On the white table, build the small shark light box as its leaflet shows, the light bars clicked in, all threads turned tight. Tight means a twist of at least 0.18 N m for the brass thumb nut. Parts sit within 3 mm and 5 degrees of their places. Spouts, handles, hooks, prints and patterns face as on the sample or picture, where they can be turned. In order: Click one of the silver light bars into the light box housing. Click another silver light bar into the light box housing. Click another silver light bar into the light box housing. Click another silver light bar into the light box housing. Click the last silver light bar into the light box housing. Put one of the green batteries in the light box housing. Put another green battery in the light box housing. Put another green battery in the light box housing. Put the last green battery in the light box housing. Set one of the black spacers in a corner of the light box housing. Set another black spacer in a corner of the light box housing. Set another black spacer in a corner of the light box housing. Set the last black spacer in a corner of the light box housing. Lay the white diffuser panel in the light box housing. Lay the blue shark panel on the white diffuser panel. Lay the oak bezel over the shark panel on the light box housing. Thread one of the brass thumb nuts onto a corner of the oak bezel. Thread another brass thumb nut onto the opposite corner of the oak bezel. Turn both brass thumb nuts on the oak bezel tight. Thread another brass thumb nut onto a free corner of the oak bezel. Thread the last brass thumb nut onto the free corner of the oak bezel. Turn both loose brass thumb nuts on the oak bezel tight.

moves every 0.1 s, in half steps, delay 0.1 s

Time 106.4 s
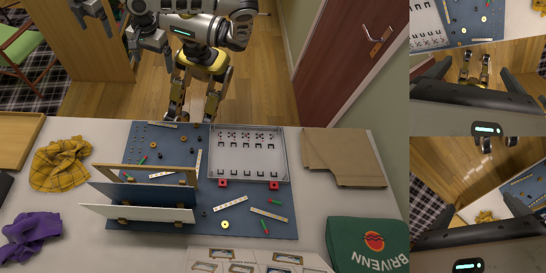C559 R398644453500600500590500456110e380606520 L456639402500600500410500544110e527598420

B507500475
R502500499 L502500499 B504500487
L503500498 B503500500
B508500514
B517501528
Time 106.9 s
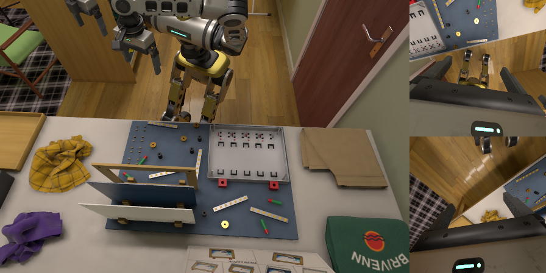C559 R394644456500600500587500451110e381606525 L450639402500600500413500549110e519598415

R499500494 L500502496 B526501542
R500500493 B533502555
B538502564
L503500498 B542502570
B544503573
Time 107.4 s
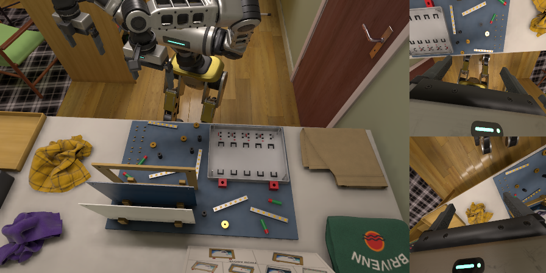C559 R397643424500600500595500468110e372606494 L462639382500600500405500532110e527598408

B544503573
B542503569
R501500502 B537502563
B531502553
L499500503 B524501542
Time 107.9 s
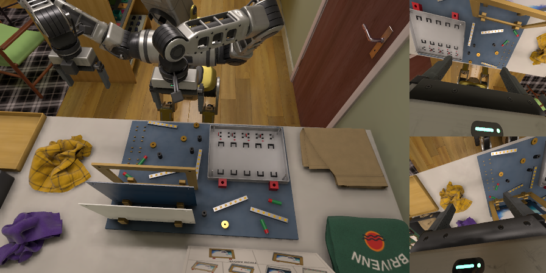C559 R410644383500600500600500493110e367606443 L483639358500600500400500507110e540598401

B517501528
L497500502 B508500513
R498500504 L497498502
hold
hold
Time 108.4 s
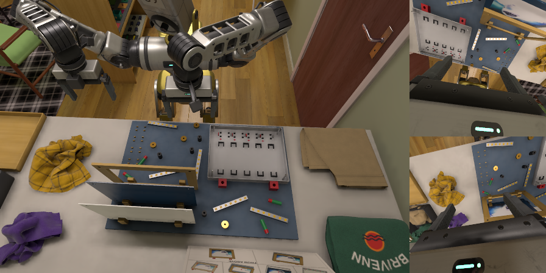C559 R415644373500600500600500500110e369606425 L490639353500600500400500500110e544598399

hold
hold
hold
hold
R497500499500502500500
R493500500500506500500
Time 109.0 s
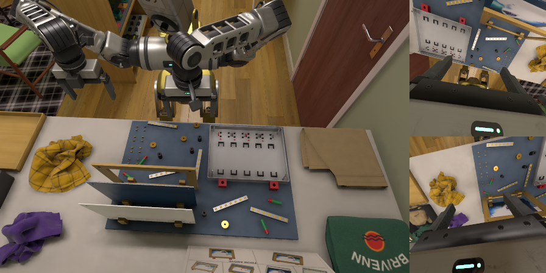C559 R414644373500600500600500499110e369606426 L490639353500600500400500500110e544598399

R482502501499512498500
R472504500498518497500
R462506502497524495500e479516524
R454510504497530495500e476520530
R447514505496536493500e471528533
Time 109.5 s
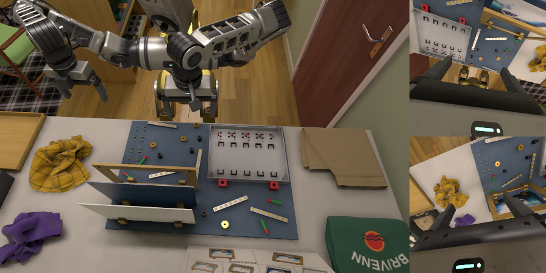C559 R406645373503600498598497481110e364610431 L490639353500600500400500500110e544598399

R442520504497542490500e466536534
R440526507498546489500e465544535
R441534509502546487500e464552533
R445542509503548485500e464560530
R451552508506548483500e464568526
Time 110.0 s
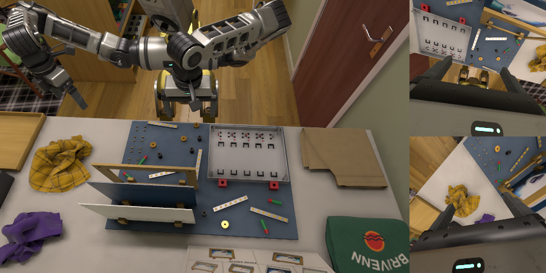C559 R391653375513599494580486442110e354623440 L490639353500600500400500500110e544598399

R462562506508548482500e466576517
R474568503510546481500e469582511
R490574499513542479500
R508576493516536479500
R525578488518532483500e486584471
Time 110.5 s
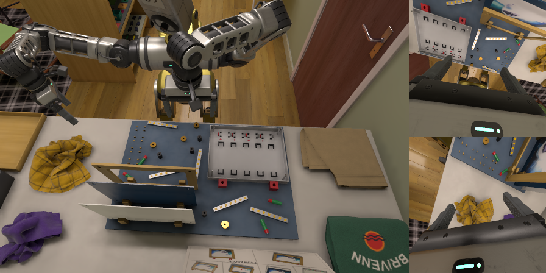C559 R385670376528596495550481416110e348641442 L490639353500600500400500500110e544598399

R542574485517528485500e492582458
R559570482518522487500e499582447 Le500500500
R572562481518518492500e507572436
R583552479517512497500e516560424
R589546483516508500500e523546420
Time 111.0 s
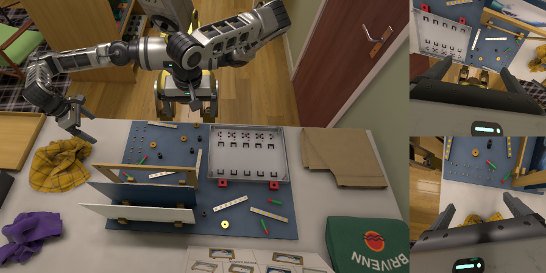C559 R402689370539592504528493404110e347666426 L490639353500600500400500500110e544598399

R593538485514506504500e527534419
R592528491509504508500e533524418
R590524496507502512500e540512417
R583520500505500516500e542500420
R575516502499500519500e541492427
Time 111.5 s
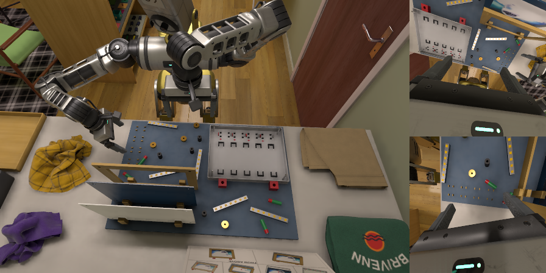C559 R424697368532594512526503403110e355671408 L490639353500600500400500500110e544598399

R566512506498500520500e542484434
R557512506495500519500e544476440
R548512507493500520500e539472447
R539510507492502518500e537472456
R531506505491502517500e536472463
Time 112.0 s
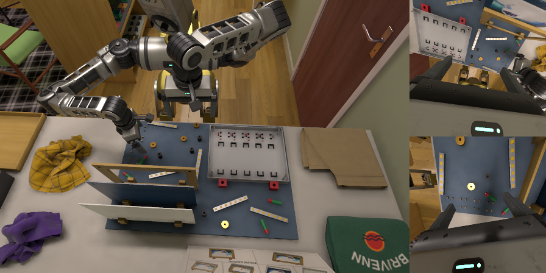C559 R440701369513599508525504403110e366666390 L490639353500600500400500500110e544598399

R524506505490500515500e531476470
R516506504491500512500e526474478
R511504503494500510500e522478482
R508502502497500506500e518484487
R505502501498500504500
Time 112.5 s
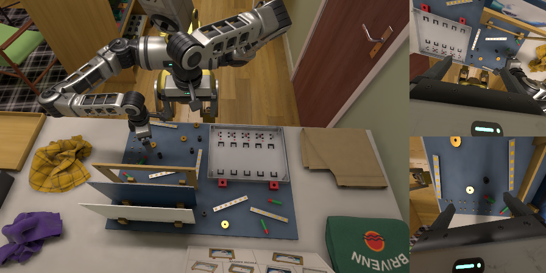C559 R446702370501600501524501403110e375659381 L490639353500600500400500500110e544597399

hold
hold
hold
R509510483500500500485
R520520463500500500460
R532530444500500500474
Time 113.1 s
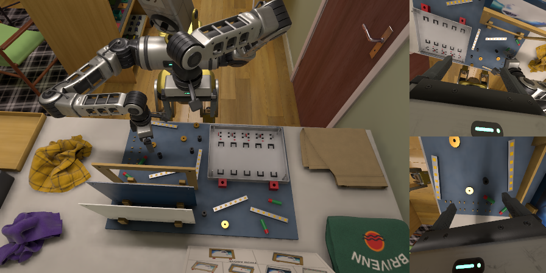C559 R447703369500600500524500403095e376659380 L490639353500600500400500500110e544598399

R538534434500500500471
R542538429
R541540432499500498484
R535540440
R527540454
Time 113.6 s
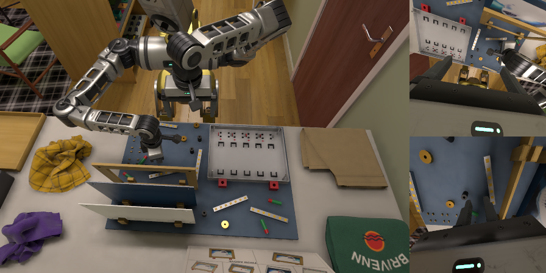C559 R456712352500600501524501403025e388663374 L490639353500600500400500500110e544598399

R518540471
R508536486
R501522495
hold
hold
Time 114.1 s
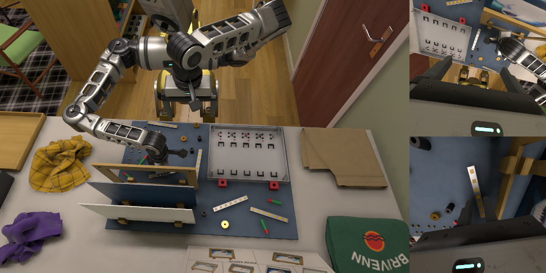C559 R460721345500600500524500403025e393668372 L490639353500600500400500500110e544598399

hold
R502516499501502502500 L523512496500488500500
R502532499 L549526492500476500500
R504536500 L575538489500464500500
R502528499 L587544486500458500500
R500518500 L593548485500454500500e572526509
